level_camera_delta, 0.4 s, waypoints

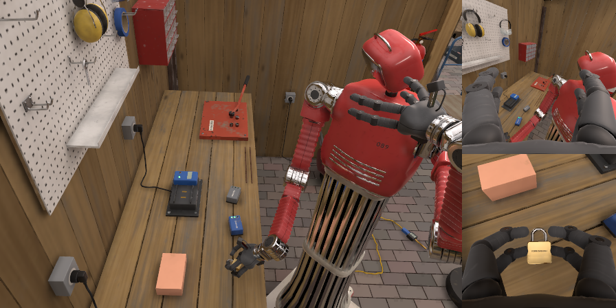R 49 1181 782, -64 74 23, 34 0 94, 27, tips 18 -22 131, 18 21 130, -18 25 132, -18 -25 131. L 358 365 680, -39 7 92, 91 -11 39, 126, tips 18 74 147, 18 -74 147, -18 -74 147, -18 74 147. Camera 1274, 2 63 78, 100 -4 0

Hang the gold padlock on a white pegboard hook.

R489405523502499510501t500500499i500500500m500481490r500519491 L500500500
